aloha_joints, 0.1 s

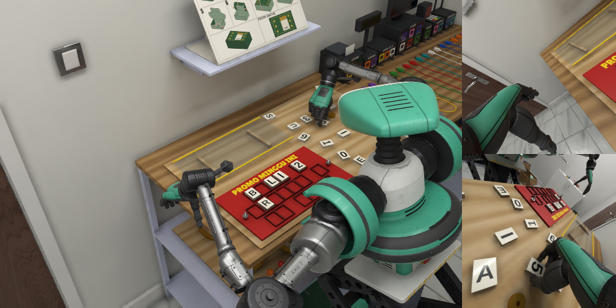R joints 102 51 -90 56 126 -96 -101, 567 -329 866, 1 1 -100, -31 95 0, 15, tips 15 26 124, 15 69 125, 7 44 73, -10 40 65, -21 39 58. L joints 104 108 -71 126 90 -71 20, 420 414 981, -1 0 -100, -100 0 1, 96, tips 15 12 123, 21 -106 124, 4 -106 125, -13 -107 122, -28 -104 102. Torso joints 164. Base. Camera -387 874 1898, 62 -48 -62, -64 -77 -5
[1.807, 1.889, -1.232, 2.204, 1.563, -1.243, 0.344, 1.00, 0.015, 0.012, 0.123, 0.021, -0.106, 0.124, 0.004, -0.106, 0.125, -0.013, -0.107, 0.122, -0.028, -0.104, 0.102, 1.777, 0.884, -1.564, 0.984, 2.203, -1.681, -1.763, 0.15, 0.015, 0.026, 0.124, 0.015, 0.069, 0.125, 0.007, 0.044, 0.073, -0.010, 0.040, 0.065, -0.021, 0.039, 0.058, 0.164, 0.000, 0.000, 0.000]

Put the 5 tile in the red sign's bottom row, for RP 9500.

[1.808, 1.890, -1.232, 2.205, 1.563, -1.242, 0.343, 1.00, 0.015, 0.012, 0.123, 0.021, -0.106, 0.124, 0.004, -0.106, 0.125, -0.013, -0.107, 0.122, -0.028, -0.104, 0.102, 1.800, 0.897, -1.550, 1.015, 2.202, -1.698, -1.728, 0.01, 0.016, 0.040, 0.120, 0.017, 0.055, 0.121, 0.007, 0.044, 0.070, -0.010, 0.040, 0.062, -0.020, 0.039, 0.055, 0.164, 0.000, 0.000, 0.000]
